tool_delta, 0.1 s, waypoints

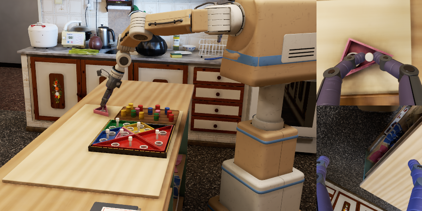R 363 258 1865, 0 100 0, -89 0 -46, 126, tips 0 -74 146, 0 74 147. L -237 541 1666, -40 91 7, 16 0 99, 9, tips 0 13 146, 0 -12 147. Base. Camera 1430, 1 31 95, 100 -3 0

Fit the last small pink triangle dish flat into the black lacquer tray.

R500500500500500500500 L501500498500500500491t500476487i500533480 B501500500
